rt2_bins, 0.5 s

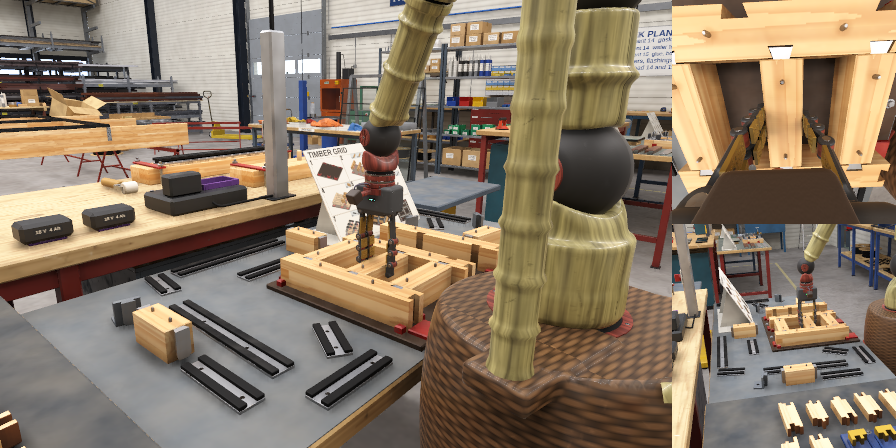R 467 -50 65, 0 0 -100, -97 -22 0, 49. Base. Camera -278 592 436, 78 -56 -27, -58 -82 0

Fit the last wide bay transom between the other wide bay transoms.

0 128 127 127 127 129 128 133 128 128 128
